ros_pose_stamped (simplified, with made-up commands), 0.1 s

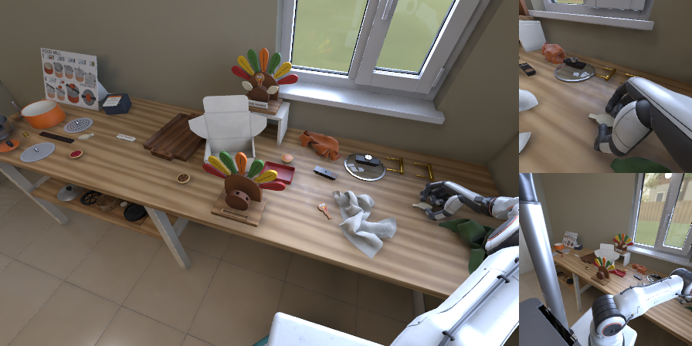R 732 -289 825, -2 50 -86, 99 11 5, 17, tips 24 39 155, 25 94 156, 9 62 105, -14 57 94, -30 56 84. Base. Camera 19 177 1600, 66 19 -72, 28 -96 0
pose: {position: {x: 0.7320, y: -0.2887, z: 0.8247}, orientation: {x: -0.638, y: -0.725, z: -0.191, w: 0.179}}
gripper: {position: 0.0173}
thumb: {thumb_x: 0.0239, thumb_y: 0.0390, thumb_z: 0.1548}
index: {index_x: 0.0245, index_y: 0.0936, index_z: 0.1563}
middle: {middle_x: 0.0092, middle_y: 0.0618, middle_z: 0.1051}
ring: {ring_x: -0.0140, ring_y: 0.0572, ring_z: 0.0938}
little: {little_x: -0.0303, little_y: 0.0555, little_z: 0.0843}
base: {forward: 0.0000, left: 0.0000, turn_left: 0.000}

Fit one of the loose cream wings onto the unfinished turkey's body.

pose: {position: {x: 0.7322, y: -0.2886, z: 0.8245}, orientation: {x: -0.638, y: -0.725, z: -0.191, w: 0.179}}
gripper: {position: 0.0134}
thumb: {thumb_x: 0.0240, thumb_y: 0.0405, thumb_z: 0.1548}
index: {index_x: 0.0245, index_y: 0.0886, index_z: 0.1563}
middle: {middle_x: 0.0092, middle_y: 0.0618, middle_z: 0.1052}
ring: {ring_x: -0.0140, ring_y: 0.0572, ring_z: 0.0939}
little: {little_x: -0.0294, little_y: 0.0555, little_z: 0.0844}
base: {forward: -0.0003, left: -0.0001, turn_left: -0.001}
